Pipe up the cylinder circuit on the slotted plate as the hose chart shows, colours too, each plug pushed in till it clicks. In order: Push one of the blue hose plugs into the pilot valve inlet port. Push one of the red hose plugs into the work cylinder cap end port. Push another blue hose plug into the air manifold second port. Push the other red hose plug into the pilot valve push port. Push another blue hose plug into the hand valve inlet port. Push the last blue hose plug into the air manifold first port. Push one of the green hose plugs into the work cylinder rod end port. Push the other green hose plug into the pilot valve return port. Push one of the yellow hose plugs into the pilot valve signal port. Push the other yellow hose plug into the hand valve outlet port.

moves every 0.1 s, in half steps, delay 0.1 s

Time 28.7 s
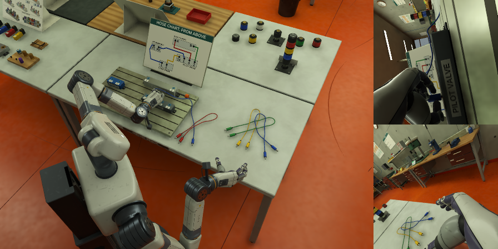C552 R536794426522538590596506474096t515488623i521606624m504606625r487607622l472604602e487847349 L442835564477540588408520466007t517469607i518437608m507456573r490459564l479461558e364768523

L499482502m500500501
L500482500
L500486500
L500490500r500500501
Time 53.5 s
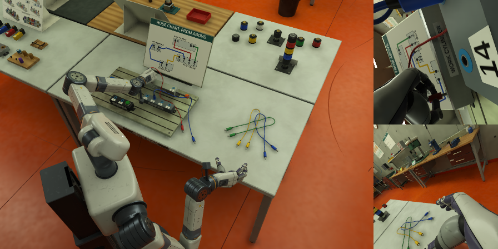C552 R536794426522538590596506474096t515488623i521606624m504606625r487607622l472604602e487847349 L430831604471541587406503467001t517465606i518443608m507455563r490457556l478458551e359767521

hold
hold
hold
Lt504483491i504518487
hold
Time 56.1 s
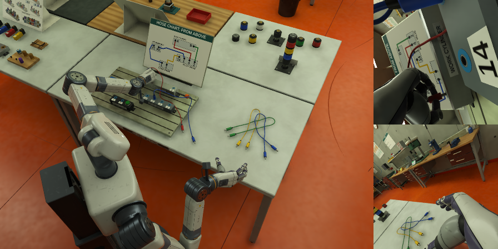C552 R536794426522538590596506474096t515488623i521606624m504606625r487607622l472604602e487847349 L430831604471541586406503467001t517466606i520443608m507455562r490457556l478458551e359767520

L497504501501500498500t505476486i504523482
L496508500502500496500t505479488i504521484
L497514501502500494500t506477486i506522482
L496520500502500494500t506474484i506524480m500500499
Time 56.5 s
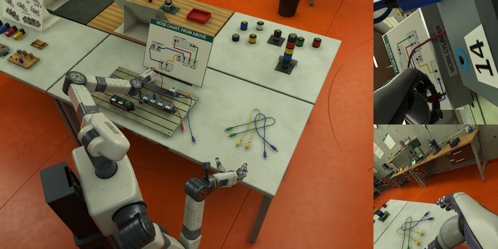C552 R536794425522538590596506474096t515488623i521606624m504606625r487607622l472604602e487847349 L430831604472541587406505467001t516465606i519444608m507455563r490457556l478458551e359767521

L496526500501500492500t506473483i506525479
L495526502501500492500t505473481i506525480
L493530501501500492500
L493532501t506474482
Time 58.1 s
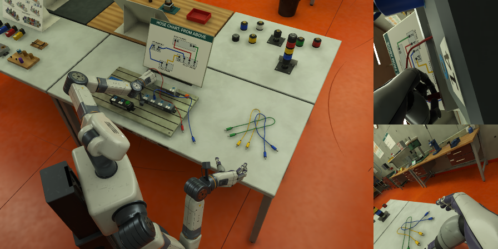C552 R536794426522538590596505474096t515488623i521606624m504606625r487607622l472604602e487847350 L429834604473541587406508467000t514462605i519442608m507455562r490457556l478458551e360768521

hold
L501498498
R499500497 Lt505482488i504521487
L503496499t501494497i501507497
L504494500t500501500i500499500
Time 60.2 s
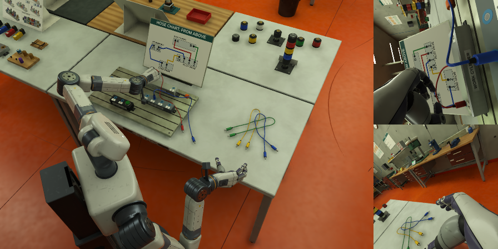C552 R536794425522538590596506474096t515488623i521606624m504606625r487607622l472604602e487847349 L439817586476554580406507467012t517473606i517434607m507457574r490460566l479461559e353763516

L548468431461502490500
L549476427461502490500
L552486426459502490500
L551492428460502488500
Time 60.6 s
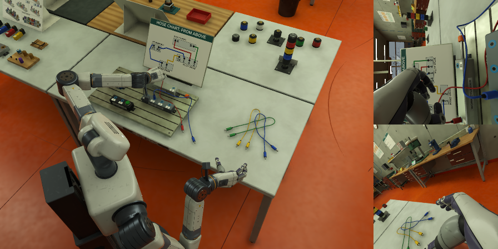C552 R536794425522538590596506474096t515488623i521606624m504606625r487607622l472604602e487847349 L448812571481575563406505467012t517473606i517434607m507457574r490460566l479461559e354763517

L554500427460502488500
L554504427461502488500
L553508429461502490500
L551512428461504490500
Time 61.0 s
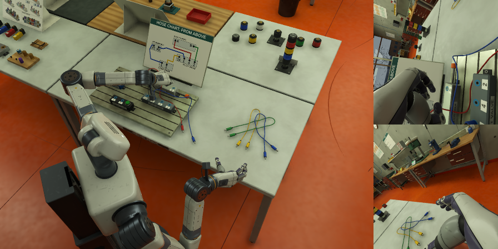C552 R536794425522538590596506474096t515488623i521606624m504606625r487607622l472604602e487847349 L459813555489590541406503467012t517473606i517434607m507457574r490460566l479461559e359765521

L551514428461504488500
L551518428460502488500
L552520431460502488500
L552522431461502488500
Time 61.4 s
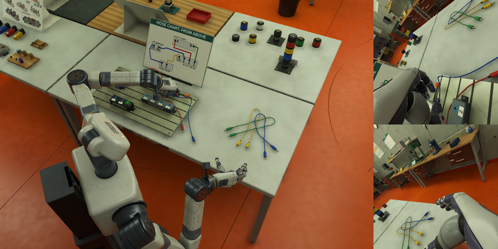C552 R536794425522538590596506474096t515488623i521606624m504606625r487607622l472604602e487847349 L470817540497599516405502468012t517473606i517434607m507457574r490460566l479461559e365768524

L550526430461502488500
L550528430461502490500
L548532431461502490500
L549534434461502488500
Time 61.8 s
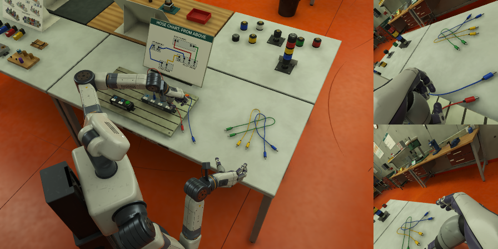C552 R536794425522538590596506474096t515488623i521606624m504606625r487607622l472604602e487847349 L480822525504599489405500469012t517473606i517434607m507457574r490460566l479461559e372772527

L546538435461504488500
L544544434461504488500
L540550439461502488500e533520509
L539554442463500489500
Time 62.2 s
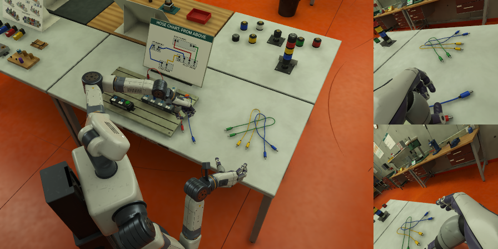C552 R536794425522538590596506474096t515488623i521606624m504606625r487607622l472604602e487847349 L489831511510593464404499472012t517473606i517434607m507457574r490460566l479461559e379776529

L532556453473500491500
L523558460483502495500
L513550473491502496500
L509536482496500498500
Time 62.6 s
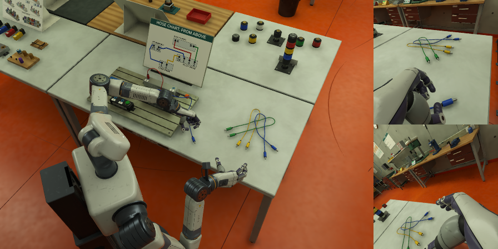C552 R536794425522538590596506474096t515488623i521606624m504606625r487607622l472604602e487847350 L495841503514586451404500473012t517473606i517434607m507457574r490460566l479461559e385781530

L503520493
hold
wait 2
L500500500
hold
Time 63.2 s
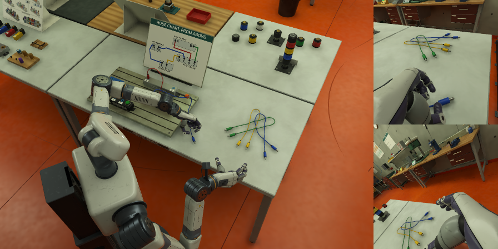C552 R536794425522538590596506474096t515488623i521606624m504606625r487607622l472604602e487847350 L495844502514586450404500472012t517473606i517434607m507457574r490460566l479461559e385782530

L502506496
L500516494
L502526490
L503532486
L505534487
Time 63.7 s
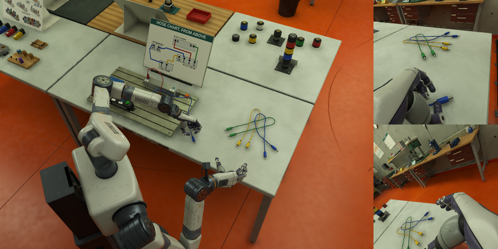C552 R536794425522538590596506474096t515488623i521606624m504606625r487607622l472604602e487847350 L495847500514586450404499472012t517473606i517434607m507457574r490460566l479461559e387784530

L503532488
L501526492501500498500
L500520494
L501512498
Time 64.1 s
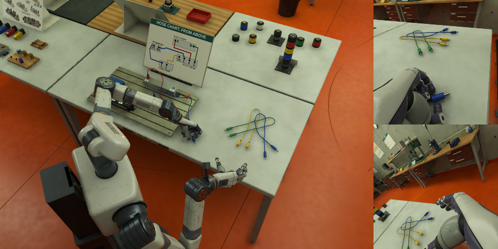C552 R536794425522538590596506474096t515488623i521606624m504606625r487607622l472604602e487847350 L496853498514586451404500472012t517473606i517434607m507457574r490460566l479461559e389786529

hold
L500504500
hold
hold
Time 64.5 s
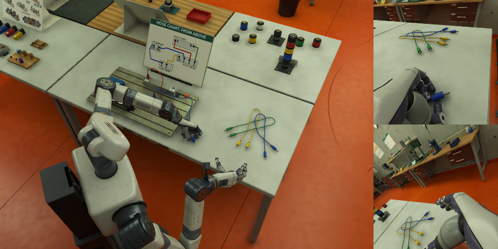C552 R536794425522538590596505474096t515488623i521606624m504606625r487607622l472604602e487847350 L496854498515586451404500472012t518472606i517434607m507457574r490460566l479461559e389786529

Lt500495500i501505500
hold
hold
Li500505500
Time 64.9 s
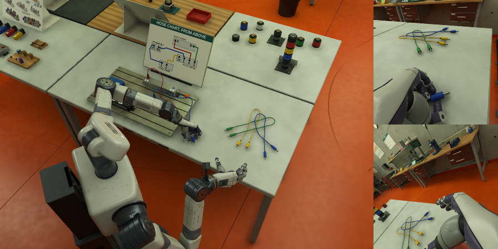C552 R536794425522538590596506474096t515488623i521606624m504606625r487607622l472604602e487847350 L496854498515586451404500472006t518469606i518438607m507457574r490460566l479461559e389786529

hold
Lt499498500i500504500
Lt500498499i501503499
Lt501491496i502509495m500499498r500500498l500500498
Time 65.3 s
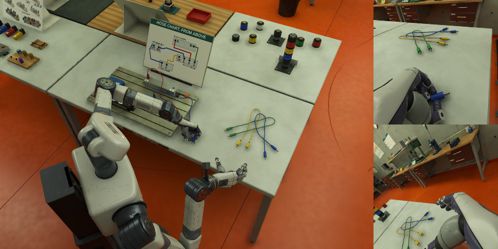C552 R536794425522538590596506474096t515488623i521606624m504606625r487607622l472604602e487847350 L496854498515586451404501472003t518467606i518442608m507457574r490460566l479461559e389786529

Lt501485492i503515491m500500497r500500497l501500497
Lt501486493i502514492m500500497
Lt500491496i501509496m500500497r500500497l501499497
Lt500493497i500507497m500500497r500500497
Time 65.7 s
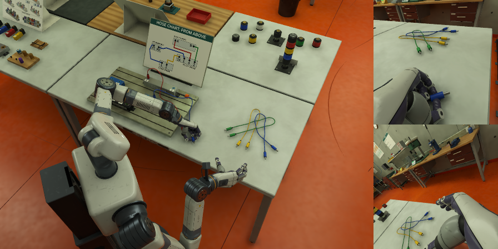C552 R536794425522538590596506474096t515488623i521606624m504606625r487607622l472604602e487847350 L496854498515586451404500472001t518466605i520443607m507457571r490460563l479461557e389787529

Lt500491497i500509496m500500497l500500498
Lt501489495i502511495m500500497r500500497l500500498
Lt501487494i503512494m500500497l500500498
Lt501485492i503514492m500500497r500499497l500499498
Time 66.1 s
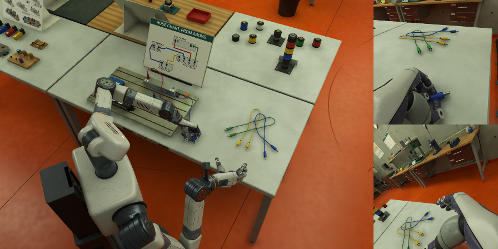C552 R536794425522538590596505474096t515488623i521606624m504606625r487607622l472604602e487847350 L496854498515586451404501472001t518466606i518443608m507456567r490460559l479460554e389786529

L498490506t502482490i504517489m500500497l500499498
L494470515m500499498
L491446533504500502500t502484492i503515491r500499499l500499499
R500500500 L482434553511500505500t501489494i502511494m500499498r500499498l500499499
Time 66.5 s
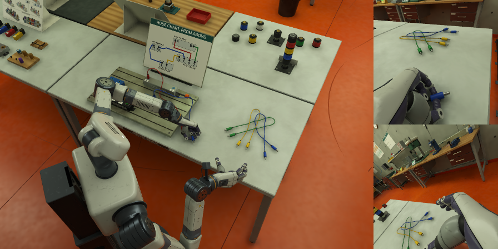C552 R536794426522538590596506474096t515488623i521606624m504606625r487607622l472604602e487847350 L495850500514586451404500472001t518465606i519443607m507456563r490459557l478459551e386784529

L472432573521500507500t501492496i502508496
L465436585527500509500m500499499r499499499
L461442590530500510500
L460448592532498511500t501491496i501510495
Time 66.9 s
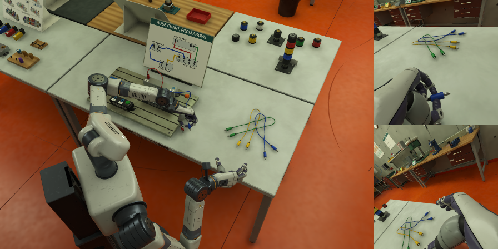C552 R536794426522538590596506474096t515488623i521606624m504606625r487607622l472604602e487847350 L490838515510593464404500472002t518466606i520443608m507455562r490458556l478458551e379777529

L456452592532498511500i501509495r500499500
L452456591532498511500
L447458593532500511500i501509495
L443462591532500511500
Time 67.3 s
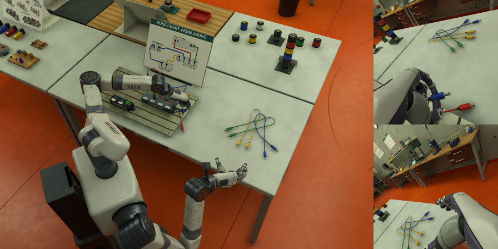C552 R536794426522538590596506474096t515488623i521606624m504606625r487607622l472604602e487847350 L480828534503599485404499470002t518466606i521443608m507455562r490457556l478458551e372772527

L440466588532500511500
L435470584532498511500
L430472581532498511500
L424474579532498511500
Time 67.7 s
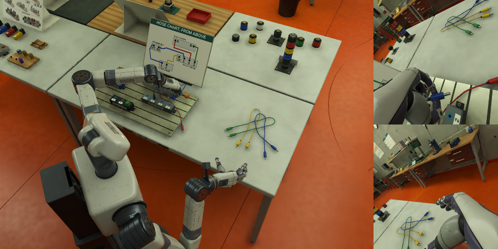C552 R536794426522538590596506474096t515488623i521606624m504606625r487607622l472604602e487847350 L468822552496600507405498470002t518466606i520443608m507455562r490457556l478458551e365768524

L419478575532498511500e452482476
L416480573532498511500
L414482568533500509500
L408486566532500511500
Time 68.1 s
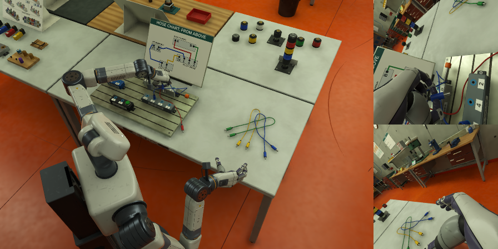C552 R536794426522538590596506474096t515488623i521606624m504606625r487607622l472604602e487847349 L451817568489595529405498468002t518466606i520443608m507455562r490457556l478458551e355764518

L406488561532500511500
L404488560534498512500
L404490556532498511500
L400490554532498511500e457484458
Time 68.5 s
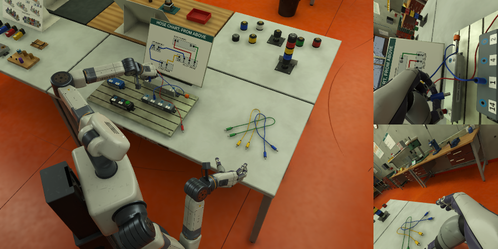C552 R536794426522538590596506474096t515488623i521606624m504606625r487607622l472604602e487847349 L432814581482585549405498468002t517466606i520443608m507455562r490457556l478458551e346759510

L399490551533498509500i501510494m500500501
L396492548535498510500i501509495
L393498545535498510500t502489495i501511494
L391506544532498511500t503488494i502513493
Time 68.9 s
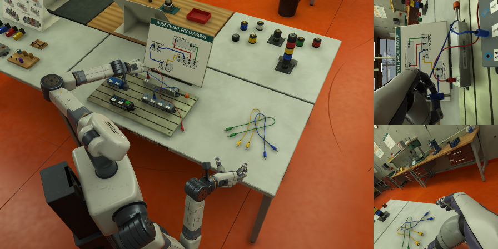C552 R536794425522538590596506474096t515488623i521606624m504606625r487607622l472604602e487847349 L412812591476571567406499467002t516465606i519442608m507455563r490457556l478458551e338757502

L389520543530498510500t504486493i503515491
L388534541527496507500t505484492i504517490e462558461
L401550535520494504500t506483491i504519488
L417562529513492501500t507485492i505522486
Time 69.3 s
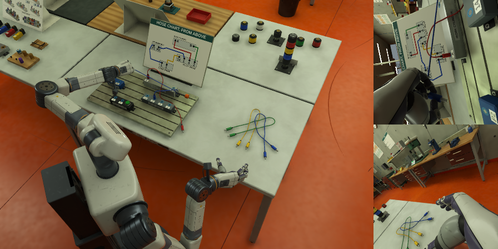C552 R537795425522538590596506474096t515488623i521606624m504606625r487607622l472604602e487847349 L396817598473554579405499468000t514459602i518442609m507454563r490457556l478458551e332766495

L447560519t503492496i503516490
L482552508t503490495
L501530503t501504504i500499503m500502505r500502505l501502504
Lt501500503i500502501m499502511r500503510l501503509
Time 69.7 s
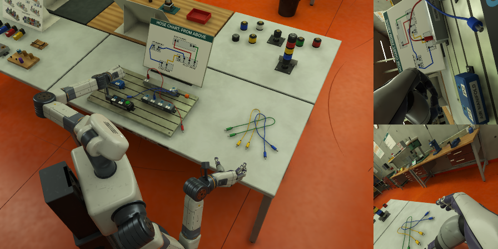C552 R536794426522538590596505474096t515488623i521606624m504606625r487607622l472604602e487847350 L386828602470551580406500465000t517457603i520449606m507455563r490457556l478458551e330774494

Lt501499503i500501501
Lt501495498i501507496m500500505r500500504l500501504
Li501506496m500500497r500500497l501500497
Lt501499499i500504497m500500497r500500497l501500497
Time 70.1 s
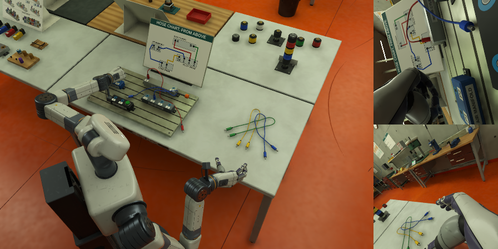C552 R536794426522538590596505474096t515488623i521606624m504606625r487607622l472604602e487847349 L386828602470551580406500465000t517458606i519448609m506457573r490460565l479461559e331774494

L501490498t501500499i500502498
L501468498t501505501i500496500m500500501r500500501l500500501
L507442494t500511502i499488500m500500502r500500502l500500503
L519420486t500513502i498486500m500500502r500499503
